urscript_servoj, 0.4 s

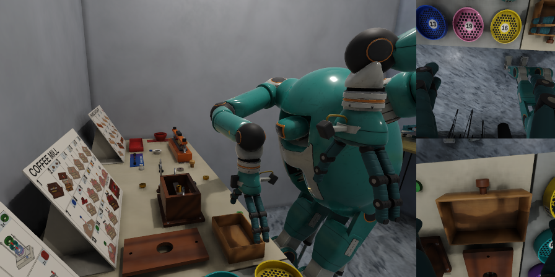R joints 99 4 -73 74 75 -89 1, 394 175 67, 0 0 -100, 2 100 0, 126, tips 0 -95 132, 12 94 134, -12 94 134. L joints 88 124 -63 132 -68 82 -58, 312 404 251, 0 0 -100, 0 -100 0, 126, tips 0 75 145, 12 -74 147, -12 -74 147. Torso joints 429. Base. Camera 666 716 442, -28 -93 -24, -96 28 2
servoj([1.7316, 0.0729, -1.2767, 1.2929, 1.3031, -1.5509, 0.0119]) # right
rq_move(0) # right
set_thumb([0.000, -0.095, 0.132]) # right
set_index([0.012, 0.094, 0.134]) # right
set_middle([-0.012, 0.094, 0.134]) # right
servoj([1.5333, 2.1595, -1.0999, 2.2976, -1.1871, 1.4304, -1.0193]) # left
rq_move(0) # left
set_thumb([0.000, 0.075, 0.145]) # left
set_index([0.012, -0.074, 0.147]) # left
set_middle([-0.012, -0.074, 0.147]) # left
set_torso([0.429])
set_base([0.000, 0.000, 0.0000])

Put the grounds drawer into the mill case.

servoj([1.6843, 0.0622, -1.3125, 1.2701, 1.2653, -1.5080, -0.0191]) # right
